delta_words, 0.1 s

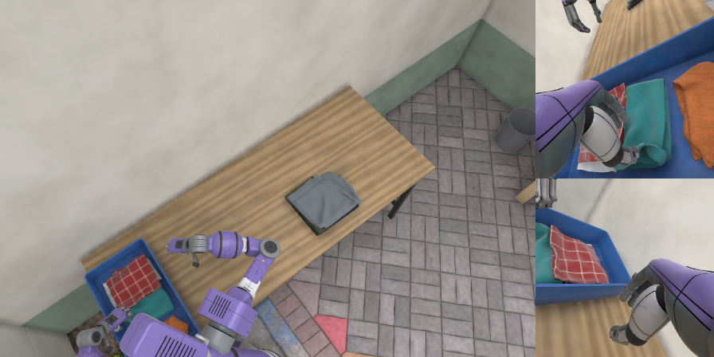R -483 1771 485, -13 99 9, -98 -15 13, 40, tips 15 20 124, 21 74 125, 4 74 125, -13 74 122. L -709 1832 193, -8 100 -1, -51 -5 -86, 39, tips 15 -20 124, 21 -74 126, 4 -74 125, -13 -75 122. Base. Camera 1983, -4 90 43, 100 5 0

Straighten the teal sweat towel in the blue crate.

R right 0 open 1t500500500m500500500 L right 2 down 18 near 5 tipnear 3 cw 5 tipleft 2 open 5t500503500i500497500m500497500r500498500 B500500500
